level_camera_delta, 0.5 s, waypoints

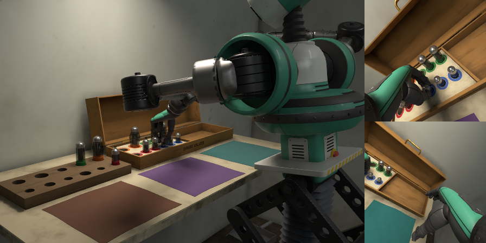R 215 170 1490, 0 100 0, -73 0 68, 96, tips 15 -12 123, 21 106 124, 4 106 125, -13 107 122, -28 104 102. L -63 362 1327, -4 100 3, 77 5 -64, 12, tips 14 -33 125, 24 -60 126, 6 -61 125, -10 -43 56, -22 -42 51. Base. Camera 1209, 0 21 98, 100 -2 0

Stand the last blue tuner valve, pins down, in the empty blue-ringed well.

L500500500500500500517t501510500i500490500m500490500r500501501l500500502 B500500500
